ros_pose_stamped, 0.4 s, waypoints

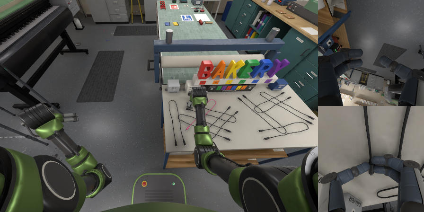R 642 -236 -1, 4 8 -100, -94 34 -1, 4, tips 0 -11 127, 12 9 129, -12 10 131. L 425 483 164, 48 -11 -87, -11 98 -19, 31, tips 0 25 130, 12 -24 131, -12 -24 131. Base. Head 0 55. Camera 104 1 750, 57 0 -82, 0 -100 0
right_pose: {position: {x: 0.6425, y: -0.2355, z: -0.0014}, orientation: {x: -0.575, y: 0.817, z: 0.023, w: 0.039}}
right_gripper: {position: 0.0036}
right_thumb: {thumb_x: 0.0000, thumb_y: -0.0109, thumb_z: 0.1266}
right_index: {index_x: 0.0115, index_y: 0.0092, index_z: 0.1287}
right_middle: {middle_x: -0.0115, middle_y: 0.0105, middle_z: 0.1305}
left_pose: {position: {x: 0.4249, y: 0.4829, z: 0.1641}, orientation: {x: -0.076, y: 0.964, z: -0.078, w: 0.244}}
left_gripper: {position: 0.0315}
left_thumb: {thumb_x: 0.0000, thumb_y: 0.0250, thumb_z: 0.1296}
left_index: {index_x: 0.0115, index_y: -0.0236, index_z: 0.1306}
left_middle: {middle_x: -0.0115, middle_y: -0.0236, middle_z: 0.1306}
base: {forward: 0.0000, left: 0.0000, turn_left: 0.000}
head: {pan: -0.001, tilt: 0.960}

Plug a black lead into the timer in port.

right_pose: {position: {x: 0.6423, y: -0.2359, z: -0.0021}, orientation: {x: -0.575, y: 0.817, z: 0.023, w: 0.038}}
right_gripper: {position: 0.0000}
right_thumb: {thumb_x: 0.0000, thumb_y: -0.0030, thumb_z: 0.1227}
right_index: {index_x: 0.0115, index_y: 0.0037, index_z: 0.1267}
right_middle: {middle_x: -0.0115, middle_y: 0.0019, middle_z: 0.1260}
left_pose: {position: {x: 0.4256, y: 0.4826, z: 0.1640}, orientation: {x: -0.076, y: 0.964, z: -0.077, w: 0.244}}
left_gripper: {position: 0.0316}
left_thumb: {thumb_x: 0.0000, thumb_y: 0.0252, thumb_z: 0.1294}
left_index: {index_x: 0.0115, index_y: -0.0236, index_z: 0.1303}
left_middle: {middle_x: -0.0115, middle_y: -0.0236, middle_z: 0.1303}
